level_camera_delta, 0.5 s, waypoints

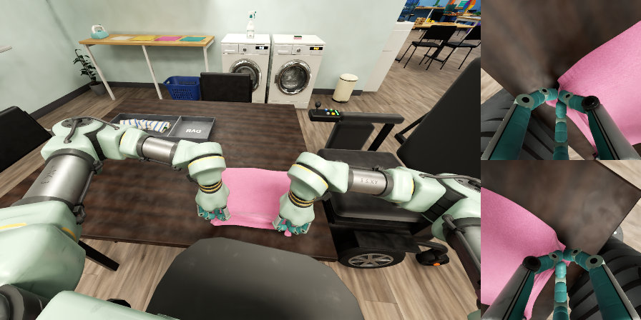R 146 507 237, 0 100 0, -17 0 -99, 3, tips 0 -3 147, 8 7 147, -12 7 142. L -76 507 276, 0 100 0, 17 0 99, 4, tips 0 4 146, 10 -8 146, -12 -6 142. Base. Camera 539, 0 70 72, 100 0 0

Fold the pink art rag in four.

R500420500500500500499t500514492i482487488m507496497 L500420500500501500496t500487492i483512489m506503496 B500500500
